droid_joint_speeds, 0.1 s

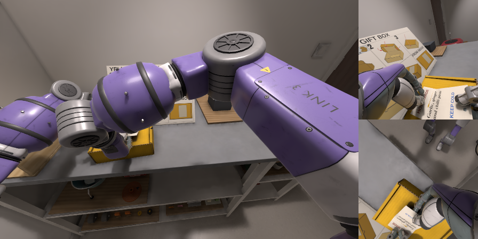R joints 134 3 -107 99 -108 78 104, 532 75 958, 92 -7 -40, -40 3 -92, 1, tips 15 38 124, 24 55 124, 5 54 124, -10 43 56. L joints 96 28 -49 66 94 -70 -26, 629 66 946, -13 -30 -94, -56 81 -18, 3, tips 16 -39 124, 24 -57 125, 6 -56 125, -10 -40 66. Torso joints 382. Base. Head -17 38. Camera 183 -24 1274, 76 -22 -61, -28 -96 0

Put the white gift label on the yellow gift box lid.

[0.00, -0.01, 0.00, -0.01, 0.00, 0.00, -0.01, 0.84, 0.000, 0.000, 0.000, 0.000, 0.000, 0.000, 0.005, 0.026, 0.003, 0.000, -0.011, 0.022, 0.00, 0.00, 0.00, -0.01, 0.00, 0.00, -0.01, 0.93, 0.000, 0.000, 0.000, 0.000, 0.000, 0.000, 0.000, 0.000, 0.000, 0.000, 0.000, 0.000, 0.000, 0.000, 0.000, 0.00, 0.00, 0.00]
